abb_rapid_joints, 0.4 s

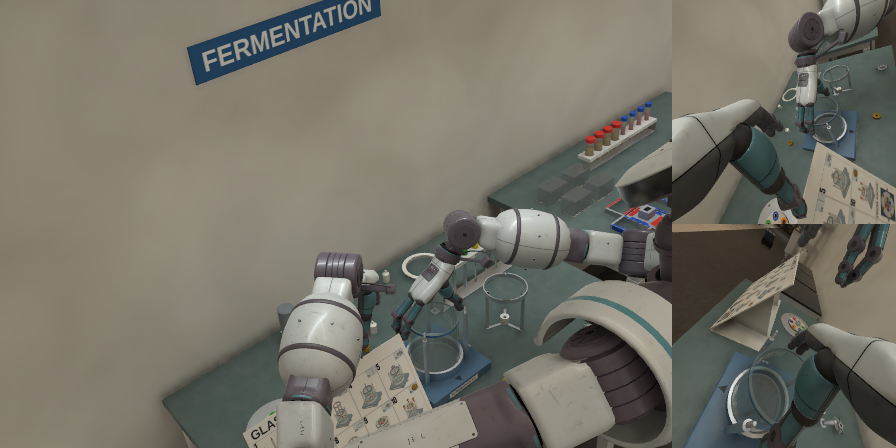R joints 56 30 -50 99 70 -73 -30, 636 0 169, 0 -1 -100, 17 98 -1, 119, tips 21 -28 143, 30 143 145, 6 143 146. L joints 68 62 -53 119 76 -65 2, 609 211 328, 1 1 -100, -67 74 0, 119, tips 21 14 152, 30 -130 154, 6 -130 154. Torso joints 543. Base. Camera -360 892 1378, 70 -46 -55, -61 -79 -12
T_ROB_R: MoveAbsJ [56.2,30.0,-50.3,99.3,69.9,-73.2,-30.5], vmax, fine, tool0;
T_ROB_R: g_MoveTo 119.0;
T_ROB_R: Set_thumb [21.1,-27.9,143.0];
T_ROB_R: Set_index [30.0,142.7,145.1];
T_ROB_R: Set_middle [5.7,143.0,146.3];
T_ROB_L: MoveAbsJ [67.6,62.1,-53.3,118.7,76.4,-64.7,2.3], vmax, fine, tool0;
T_ROB_L: g_MoveTo 119.0;
T_ROB_L: Set_thumb [21.5,13.6,151.9];
T_ROB_L: Set_index [29.9,-129.6,153.6];
T_ROB_L: Set_middle [5.8,-130.1,154.5];
Set_torso [542.5];
Set_base [0.0,0.0,0.0];

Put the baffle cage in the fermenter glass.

T_ROB_R: MoveAbsJ [56.5,30.1,-50.2,99.6,70.0,-73.6,-30.1], vmax, fine, tool0;
T_ROB_R: Set_thumb [21.7,-27.5,143.7];
T_ROB_R: Set_index [29.9,143.1,145.0];
T_ROB_R: Set_middle [5.8,142.6,146.7];
